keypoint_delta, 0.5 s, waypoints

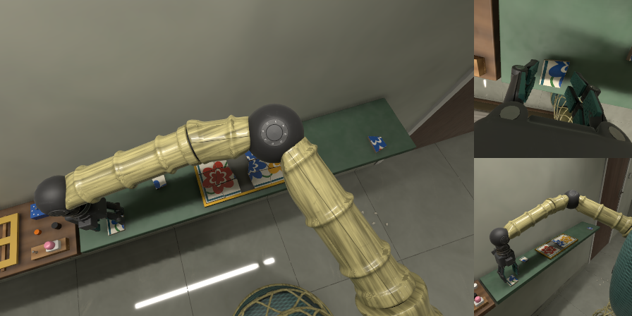R -408 802 176, 1 100 0, 97 -1 26, 61. Base. Camera 856, -3 91 41, 100 4 0

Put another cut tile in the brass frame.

R501531501499500500499501500 B500500500
